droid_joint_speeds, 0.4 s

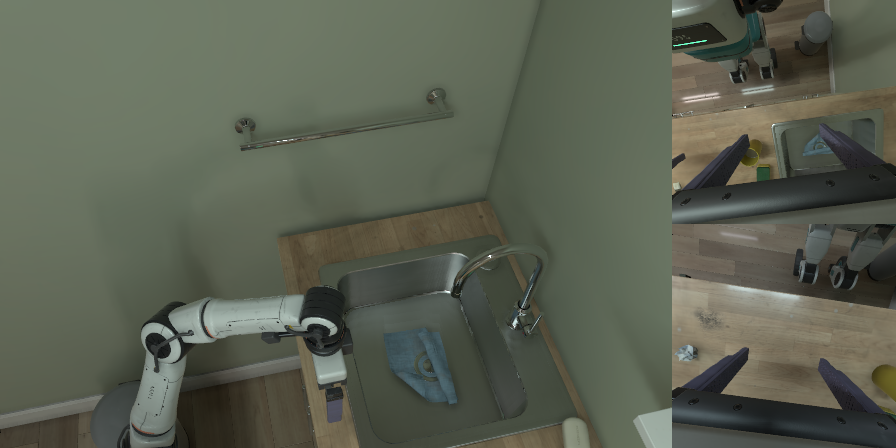R joints 128 34 -114 74 -60 98 -144, 516 -241 1041, 0 0 -100, 0 100 0, 128. L joints 162 20 -140 59 -30 115 -157, 406 241 1251, 0 0 -100, 0 100 0, 128. Torso joints 266. Camera 332 -223 2356, 12 59 -80, 98 -21 -1

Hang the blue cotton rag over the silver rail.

[0.00, 0.00, 0.00, 0.00, 0.00, 0.00, 0.00, 0.00, -0.06, 0.10, 0.10, 0.06, -0.14, -0.03, 0.09, 0.07, 0.001]
